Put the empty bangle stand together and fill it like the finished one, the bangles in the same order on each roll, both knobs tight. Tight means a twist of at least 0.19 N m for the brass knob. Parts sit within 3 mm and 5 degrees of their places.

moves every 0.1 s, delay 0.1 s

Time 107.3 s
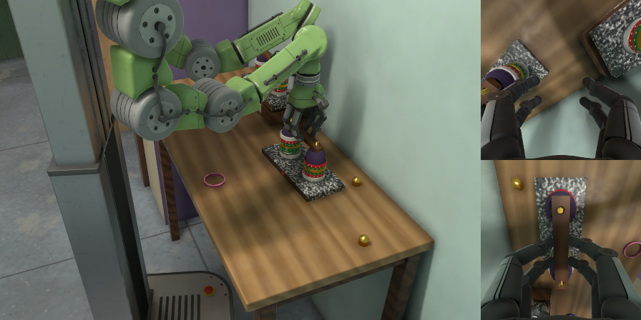C536 R536674524500600500411500455018t518484646i518518646m482517646r482483645e480624472 L537672569500600499528501596065t519541647i518459647m482460647r482541647e466633551

Rt500511495i500484493m500486495r500515494 Lt500497500i500503500m500503500r500497500
R499499499500500500500t500504499i500494499m500495499r500505499 Lt500491500i500508500m500508500r500492500
Rt500499500i500501500m500501500r500499500 Lt500488500i500512500m500512500r500488500
R499497499t500499500m500501500r500499500 Lt500489500i500512500m500511500r500488500
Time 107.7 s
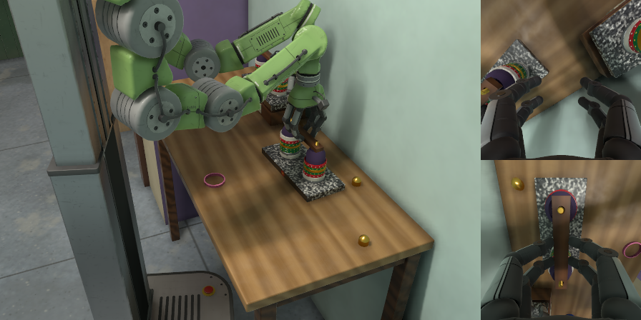C536 R536674524500600500411500454020t518483646i518519646m482518646r482482646e480624472 L537672569500600499528501596055t519535647i518464647m482464647r482536647e466633551

R500495497t500498500i500501500m500502500r500499500 L499498496500501500500t500496499i500507499m500507499r500493499
R503486491t500498500i500502500m500502500r500498500 L498495483500506500500t500499500i500501500m500502500r500498500
R506480482500501500500t500494500i500506500m500505500r500494500 L497491468500511500500t500498499i500503499m500503499r500497499
R511490468t500488500i500511500m500511500r500488500 L497488456500516500500t500491498i500511497m500511497r500489497
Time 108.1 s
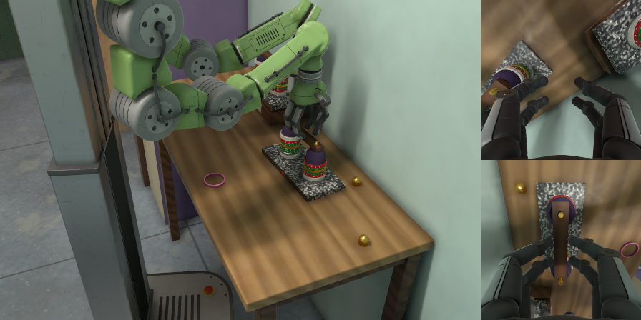C536 R537670521500600500411500454025t518480646i518521646m482520646r482480646e480623472 L537671564500600499534501594040t519528646i518472646m482472646r482528646e465632550

R516505455500502500500t500484500i500516500m500516500r500483500 L497487450500519500500t500499500i500502500m500502500r500498500
R518513451t500486500i500514500m500515500 L501489447500519500500t500495499i500509498m500509498r500491498
R518516452499501499500r500491500 L507492448500519500500t500504502i500495502m500495502r500505502
R517518454499501499500 L514496450500519500500t500503501
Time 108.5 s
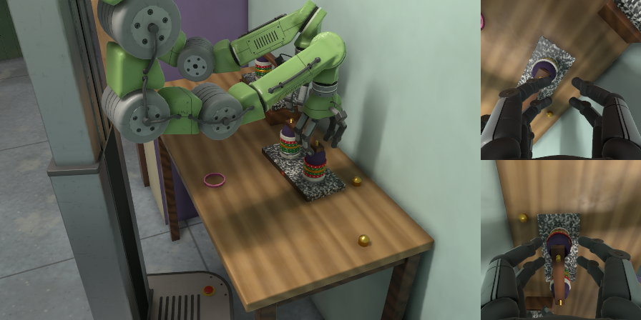C536 R545672503500600501410500457057t518463646i518536646m482536646r482464646e480623464 L537666542500600500558500581028t519523645i518479645m482480645r482520645e464629545

R517520455499502500500 L520499452499519499500
R517520456 L525501454499519499500
R517520455499501499500 L530504457499519500500
R517520455500502499500 L533512463499519500500
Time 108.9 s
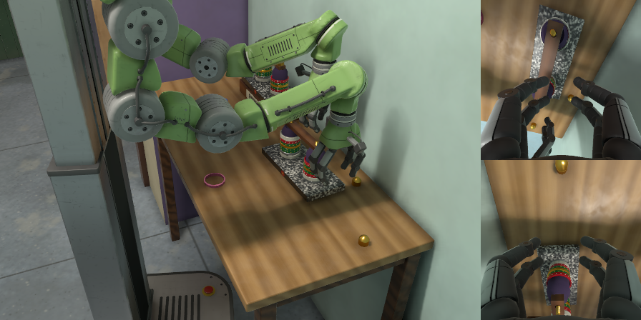C536 R553681483499600500409500458061t518461646i518539646m482539646r482461646e481627458 L547666521500600501579500561037t519527646i518474647m482474647r482526647e474627539

R517520455 L534520469499519499500
R517521455499501499500 L533529475499519499500
R516520457499501499500 L531536481499520498500
R511519468 L526541485499520498500
